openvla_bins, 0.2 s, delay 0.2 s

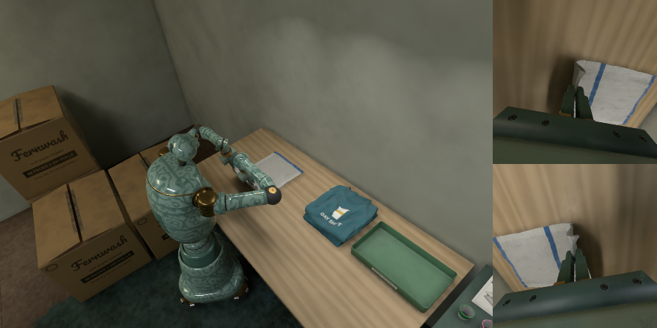R 34 110 1789, 29 62 73, -76 61 -21, 5. L -82 11 1924, 29 62 73, 76 -61 21, 5. Base. Camera 1428, -14 -73 -67

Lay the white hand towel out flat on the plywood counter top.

128 128 128 128 128 128 11 128 128 128 128 128 128 11 128 128 128
